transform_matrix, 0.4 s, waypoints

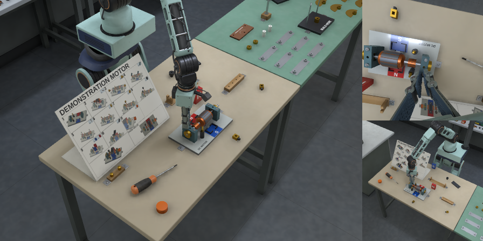R 518 -155 88, 0 0 -100, 43 -90 0, 8. Base. Camera 1245 -1118 1301, -44 56 -71, 79 62 0
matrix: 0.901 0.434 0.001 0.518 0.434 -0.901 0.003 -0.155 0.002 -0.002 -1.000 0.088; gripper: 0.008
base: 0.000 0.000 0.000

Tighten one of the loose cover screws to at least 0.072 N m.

matrix: 0.999 -0.045 -0.006 0.517 -0.045 -0.999 0.006 -0.154 -0.007 -0.006 -1.000 0.088; gripper: 0.000
